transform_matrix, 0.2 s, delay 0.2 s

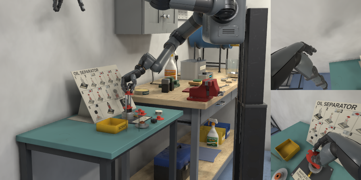R 544 -37 156, -2 60 -80, 99 -11 -11, 3, tips 16 33 123, 25 62 124, 6 44 72, -13 40 64. L 798 216 581, 0 2 -100, -100 -1 0, 96, tips 17 13 122, 29 -106 123, 6 -107 125, -18 -107 121. Base. Camera 446 1897 502, 3 -98 -17, -100 -3 0
right matrix: 0.150 0.988 -0.021 0.544 0.790 -0.107 0.603 -0.037 0.594 -0.107 -0.797 0.156; gripper: 0.003; thumb: 0.016 0.033 0.123; index: 0.025 0.062 0.124; middle: 0.006 0.044 0.072; ring: -0.013 0.040 0.064
left matrix: 0.013 -1.000 -0.004 0.798 -1.000 -0.013 0.016 0.216 -0.016 0.004 -1.000 0.581; gripper: 0.096; thumb: 0.017 0.013 0.122; index: 0.029 -0.106 0.123; middle: 0.006 -0.107 0.125; ring: -0.018 -0.107 0.121
base: 0.000 0.000 0.000

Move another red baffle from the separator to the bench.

right matrix: 0.149 0.989 -0.020 0.544 0.791 -0.107 0.603 -0.037 0.594 -0.106 -0.798 0.202; gripper: 0.000; thumb: 0.018 0.046 0.119; index: 0.024 0.049 0.120; middle: 0.006 0.044 0.067; ring: -0.013 0.040 0.059
left matrix: 0.012 -1.000 -0.005 0.798 -1.000 -0.012 0.016 0.216 -0.016 0.005 -1.000 0.581
